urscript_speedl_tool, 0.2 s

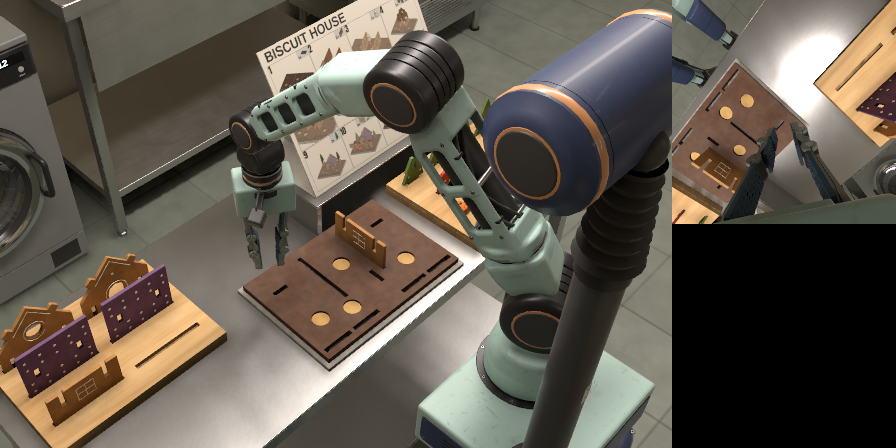R -116 1053 999, 0 100 1, -98 0 -21, 26. Base. Camera 1196, 0 70 71, 100 0 0

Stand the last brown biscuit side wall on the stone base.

speedl(in_tool([0.102, 0.205, -0.007, 0.02, 0.04, 0.64]), a=5)
rq_move(207)
set_base([0.000, 0.000, 0.00])
